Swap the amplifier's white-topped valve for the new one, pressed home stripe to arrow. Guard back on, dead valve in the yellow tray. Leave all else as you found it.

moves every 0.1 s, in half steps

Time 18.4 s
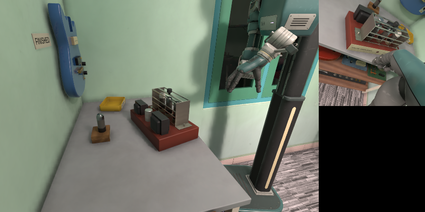C524 R588557419500600501400500504096t515488623i521606624m504606625r487607622l472604602e623549490

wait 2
Ri501500500r500489501l500498501
Ri502500500m501500500r500458494l502476507
Ri502500500m502500500r502437467l506446496
Rm502500500r503451448l507440468
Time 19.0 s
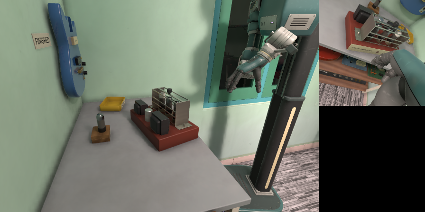C524 R588557419500600501400500504096t515488623i523605624m505606625r488561612l474575609e623549490

Rl505463455
Rl501490466
Rl500500486
Rr500500495l500501494
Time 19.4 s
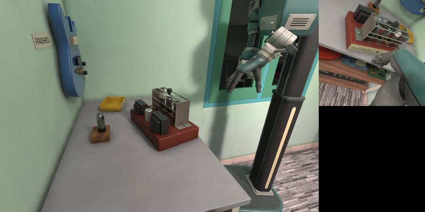C524 R588557419500600501400500504096t515488623i523606624m506606625r490540571l478538563e623549490

B503503503
B509511510
B518523521
R497502495 B526536531
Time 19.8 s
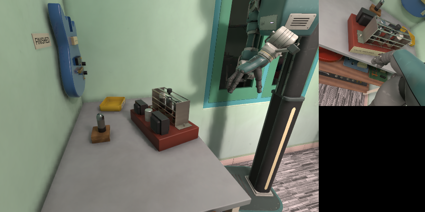C524 R586556415500600500400500502096t515488623i523606624m506606625r490540566l479539560e619549485

B533545539
B537551543
B538553546
B537552545
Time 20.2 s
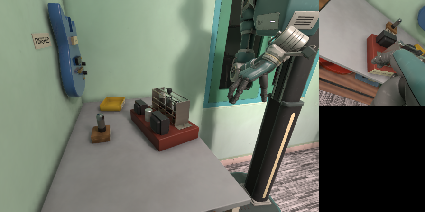C524 R577557387500600501401500490096t515488623i523606624m506606625r490540566l479539560e603549462

B534547542
B530540535
B523530527
B514519517
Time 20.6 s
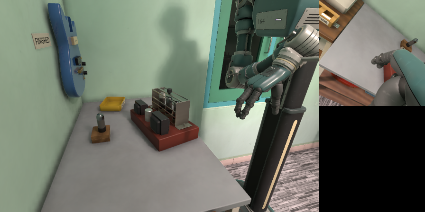C524 R573557363500600501402500480096t515488623i523606624m506606625r490540566l479539560e591549441

hold
hold
hold
hold
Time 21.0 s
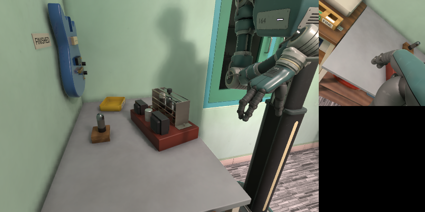C524 R574556362500600501402500479096t515488623i523606624m506606625r490540566l479539560e590549439

hold
hold
hold
hold
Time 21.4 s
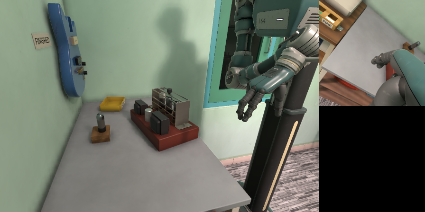C524 R573557361500600501402500479096t515488623i523606624m506606625r490540566l479539560e590549438

hold
R501502502
R500512500e500512500
R502526499e500528500
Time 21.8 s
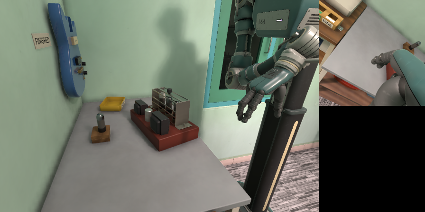C524 R573558361500600501402500478096t515488623i523606624m506606625r490540566l479539560e590550438

R503536500e499538498
R503532500e499534498
R500518500e500520500
hold
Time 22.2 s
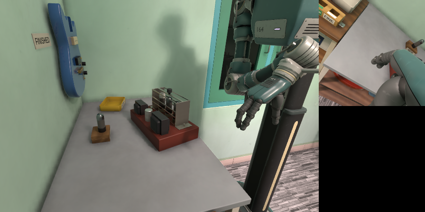C524 R573563361500600501402500478096t515488623i523606624m506606625r490540566l479539560e589556438

hold
hold
hold
R489496515500498500500t500504501i500493501m500496500
R473490534500496500500t500510501i500487501m500490500
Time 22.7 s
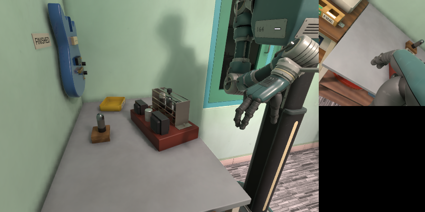C524 R572563363500600501403500478096t515490624i523601625m506604625r490540566l479539560e589556439

R452484557500494500500t500511501i500486501m500488500
R437480570500492500500t500513500i501489500m500488500
R430476580500490500500t500512500i501489500m500488500e451504569
R428476581501490502500t500512500i500490500m500488500e449500573
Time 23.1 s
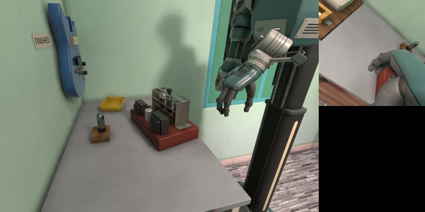C524 R559558377501600500404501472064t515506624i524584626m506587625r490540566l479539560e582557450

R430476580501490502500t500506500i500496500m500495500e452496574
R431476579501490502500t500504500i500497500m500495500e460492575
R431474579500492500500t500502500m500498500e462488577
R430476580500492500500t500513499i499493499m500493499r500501498l500500498e466484579
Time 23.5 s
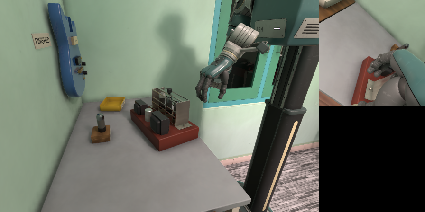C524 R544553394501600500406501466053t515512624i524580626m506581625r490540566l479539560e573556466

R428476579501490502500t500501500i500499500m500499500r500501500l501500500
R430476577501490502500t500499500i500502500
R430474577501490502500m500501500r500500501l500500501
R431476579501490502500
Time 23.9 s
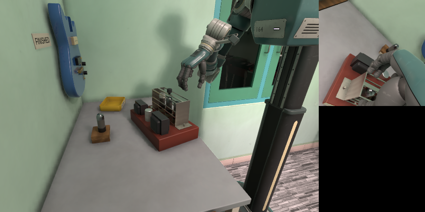C524 R529548410500600500409500459051t515514624i524580625m506580625r490541566l479539560e567551482

R431476579501490502500
R433480578500492500500
R437492570500492500500
R447508560501492502500
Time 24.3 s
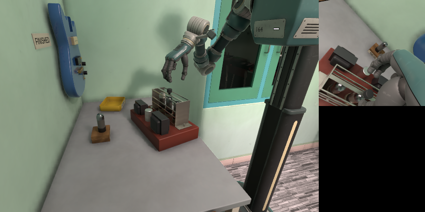C524 R515545426501600500412501453051t515514624i524580625m506580625r490541566l479539560e565544498

R466522539
R484528519
R498520504500500500500
hold
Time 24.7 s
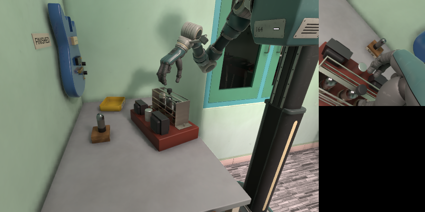C524 R512550430500600500412500452051t515514624i524580625m506580625r490541566l479539560e569542504

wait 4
R505498496
hold
hold
R503500498
hold
R503502498t500503500i500497500m500498500
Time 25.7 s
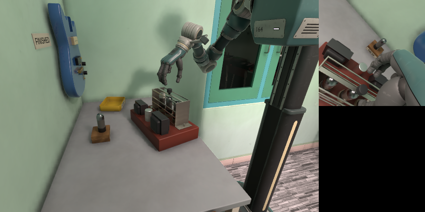C524 R512550430500600500412500452051t515514624i524580625m506580625r490541566l479539560e569542504

R501518502t500506500i500495500m500496500
R499536506i500495500m500496500
R499542506t500504500i500495500m500496500
R501538502t500504500i500495500m500496500
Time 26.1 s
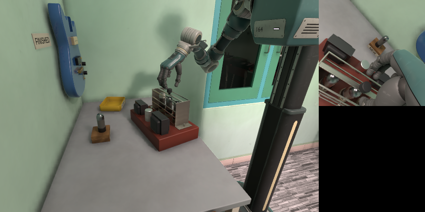C524 R512555431500600500412500452041t515519624i524575625m506575625r490541566l479539560e573542506

R502522499i500495500m500496500
R502508496t500504500i500495500m500496500
Rt500504500i500495500m500496500
Rt500504500i500495500m500496500
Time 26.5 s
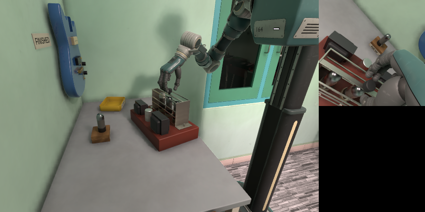C524 R512558430500600500412500452030t515524624i524568625m506570625r490541566l479539560e574543506

Rt500504500i500495500m500496500
Rt500504500i500495500m500496500
Rt500504500i500495500m500496500
Rt500504500i500494500m500501500
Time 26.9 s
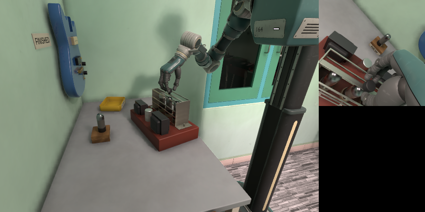C524 R511558430500600500412500452020t516528624i524562626m506566625r490541566l479539560e574543506

Rt499504500i500494500
Rt499504500i500499500m500502500
Rt500505500
R503500500t501503499i499495499m500499500
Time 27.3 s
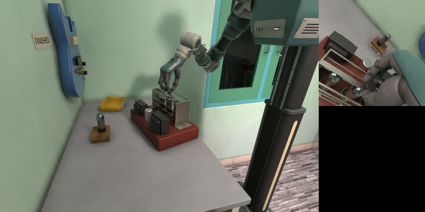C524 R512558430500600500412500452016t515532625i524560626m506567625r490541566l479539560e574543506

Rt501507498i499492498m500496499r500500498l500500498
Ri499491498r500500497l501500497
Rt500508498m500496499
Rt500511497i498492498m500496499r500500497l501501497
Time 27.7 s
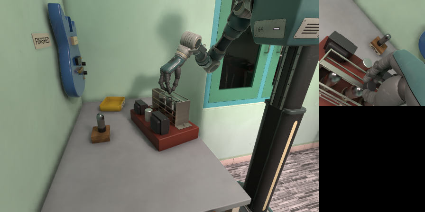C524 R512558430500600500412500452013t515533624i525557626m506565625r490540563l479539557e574543507

R502496499t501514495i498491497m500495498r500500497
R502486499t501515495m500493498l500500498
R502470499t502516494i497489496m500492497r500500497l500500498
R502448499t502518494i497490496m500491497l500500498
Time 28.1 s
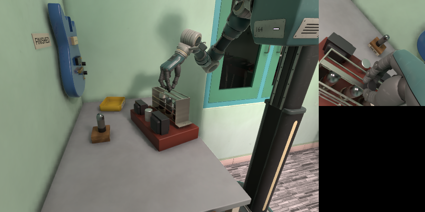C524 R512555431500600500412500452011t515535624i524556626m506565625r491540560l479540554e573542506

R503428498t502518493r500500497l500501498
R502412496t503519493i497489496m500490496l500501498
R500404493m500489496r499501498
R491408474
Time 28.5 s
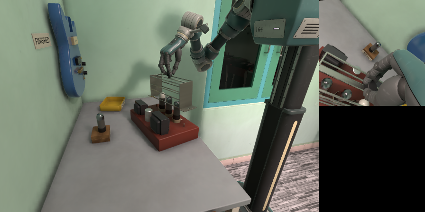C524 R511537430500600500412500452009t514536624i523554625m506566625r490541557l479541552e562540503

R484422447i498492497l500501499e399470445
R474444420r500501499e394452448
R467464403500500500500e405452443
R464482395e428470424
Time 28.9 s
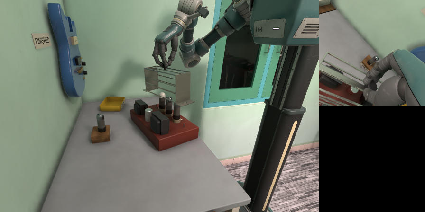C524 R505528414500600501412501452009t514536624i523554625m506566625r490542556l478542551e541532490

R465492392m499488495r500502499
R465500392
R464506395
R464518398
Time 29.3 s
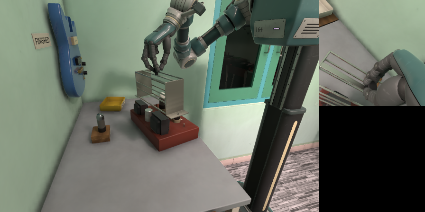C524 R497528392501600501412501452008t515536623i523553625m505566625r490543556l478542551e532529472

R465528400
R469542402e481480450
R471556408e472466468
R474572423e484480474
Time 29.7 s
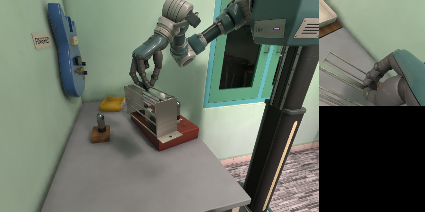C524 R490538373500600501412501452008t515536623i523552625m505566625r490543556l478542551e528525460

R477586438
R488598457t501517494i499495498m500487494
R496604474
R502600489
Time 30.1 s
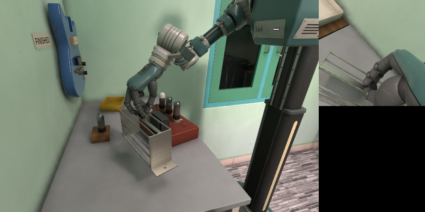C524 R487558365500600501412501452007t515536624i523552625m505566625r490543556l478542551e531528455

R500586497
R503564500
R503544500
R503530500
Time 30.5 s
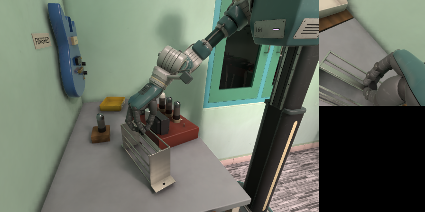C524 R487570365500600500412500452007t515536624i523552625m505566625r490543556l478542551e535533456

R503522500
R503512498
hold
hold
hold
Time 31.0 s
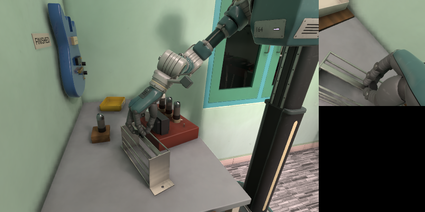C524 R487572365500600500412500452007t515536624i523552625m505565625r490543556l478542551e536534456

Rt500517494i500497499
Re517516493
R501502502e533530484
Re539532479
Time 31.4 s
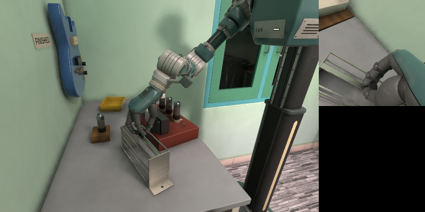C524 R487572365500600500412500452007t515537624i524552625m505566625r490543556l478542551e539537454

hold
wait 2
R502504499t499511496i499499499m500491496
R502506499t500502499i500499500m500498499
Rt500499500i500501500m500501500
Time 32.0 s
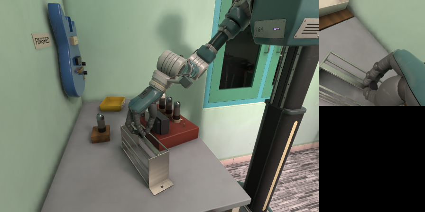C524 R487572365500600500412500452008t515536624i524552625m505566625r490543556l478542551e542539452

Rt500499500i500502500m500501500
Rt500498500i500503500m500502500
Rt500498500i500503500m500502500
Rt500492500i500510500m500507500r500499502l500499501
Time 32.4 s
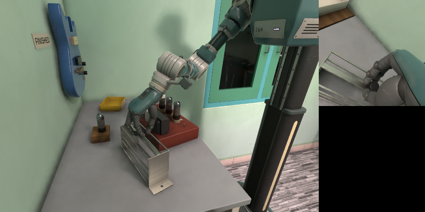C524 R487573365500600500412500452013t515534624i524554625m505569625r490543556l478542551e542539452

R504494499t500487501i500518501m500511501r500496504l501497503
R503476500t500483501i500521501m501515501r500499505l500499504
R505458506t500482500i500520500m501516500r500499503l500499503
R510450537500504500500i500513500m501510500r500501504l500500502
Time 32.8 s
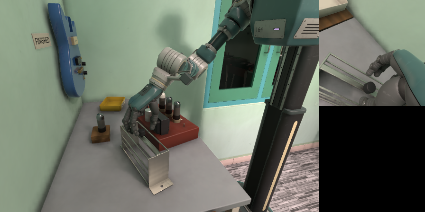C524 R487569366500600500412500452050t515516625i524577625m506585626r490541560l478540555e541539453

R518454576500506500500m500503500l500500503
R523466604500508500500m500498500r500501503
R525474610500508500500m500496500r500500502l501500502
R526482612500508500500m500496500l501500502
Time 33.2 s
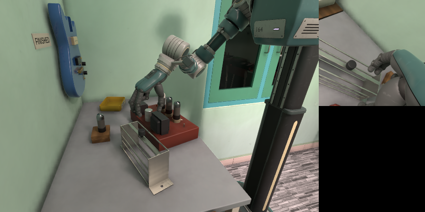C524 R491562384500600500410499456061t515509624i524584625m506587626r490542564l478540558e544541468

R525486610502508499500r500499501
R525488610502508499500r500499501l500500501
R525488610502508499500
R526490612500508500500r500499501
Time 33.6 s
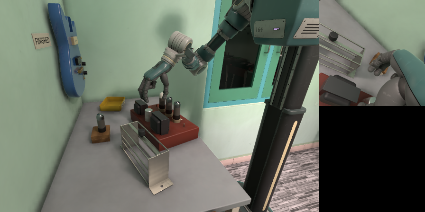C524 R496559407500600500408500462060t515509624i524584625m506585626r490541565l479539559e551541488

R526494612502508499500
R525496610502508499500
R525496607502508499500
R525500600500508500500e554450599
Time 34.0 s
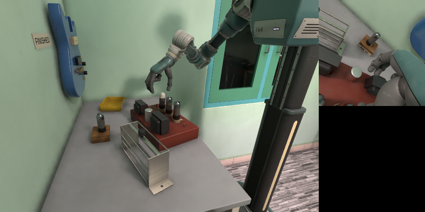C524 R501558430500600500406500467060t515509624i524584625m506584626r490540566l478539559e561536508

R523506590500508500500
R516514563
R510518535
R505512511
